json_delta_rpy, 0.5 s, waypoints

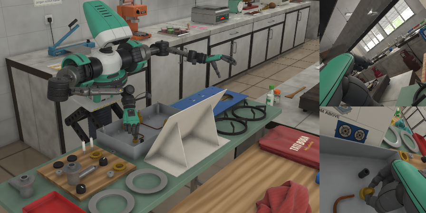R 482 -205 44, 0 0 -100, 81 -59 -1, 4, tips 14 33 124, 16 58 125, 7 45 63, -10 43 56, -22 42 50. L 556 495 223, 64 30 -71, -64 -30 -71, 96, tips 15 12 123, 21 -106 124, 4 -106 125, -13 -107 122, -28 -104 102. Base. Camera 1584 -1305 872, -60 70 -40, 76 65 0

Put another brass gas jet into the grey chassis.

{"right": {"position": {"x": -1.6, "y": -0.1, "z": -2.1}, "rotation": {"roll": -0.7, "pitch": -0.2, "yaw": -60.2}, "grip": 0.00, "thumb": {"thumb_x": 2.7, "thumb_y": 14.8, "thumb_z": -5.0}, "index": {"index_x": 2.0, "index_y": -12.3, "index_z": -4.5}, "middle": {"middle_x": 0.0, "middle_y": 0.0, "middle_z": -0.1}, "ring": {"ring_x": -0.1, "ring_y": 0.2, "ring_z": -0.1}, "little": {"little_x": 0.6, "little_y": -0.4, "little_z": 0.3}}, "left": {"position": {"x": 0.6, "y": -0.2, "z": -0.2}, "index": {"index_x": 0.0, "index_y": 0.1, "index_z": 0.0}, "middle": {"middle_x": 0.0, "middle_y": 0.1, "middle_z": 0.0}}}
